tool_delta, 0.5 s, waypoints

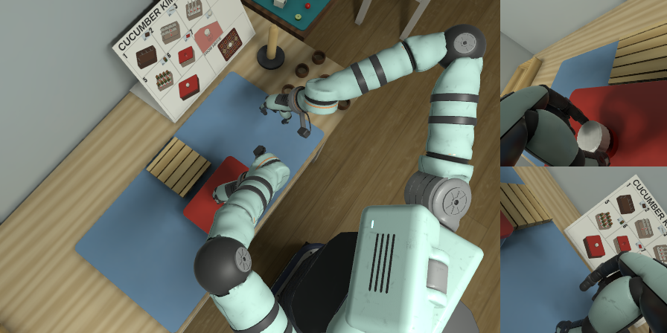R 75 944 454, 0 100 0, -89 0 45, 28, tips 13 11 104, 13 67 105, 6 37 62. L -46 990 242, 0 100 0, 97 0 24, 24, tips 13 -14 104, 13 -64 106, 5 -36 62. Base. Camera 1105, 1 95 31, 100 -1 0

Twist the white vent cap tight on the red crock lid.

R500500500500500500499t500499500i500500500m500500499 L501500501500500529491t500494500i500508500m500500500 B500500500
